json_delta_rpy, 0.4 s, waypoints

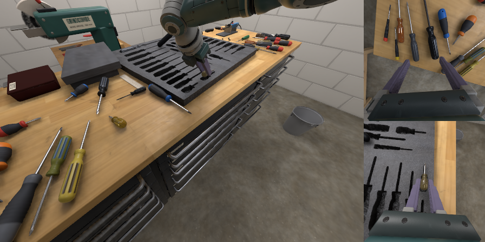R 424 -420 61, 4 -64 -77, -100 -7 0, 20. L 388 298 124, 8 -3 -100, 42 -91 6, 80. Camera 157 -53 283, 48 -44 -76, -68 -74 0

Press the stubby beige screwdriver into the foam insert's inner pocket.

{"right": {"position": {"x": -0.1, "y": 0.1, "z": -14.1}, "rotation": {"roll": -0.1, "pitch": 0.0, "yaw": -0.3}, "grip": 0.18}, "left": {"position": {"x": 0.0, "y": 0.2, "z": 0.1}}}
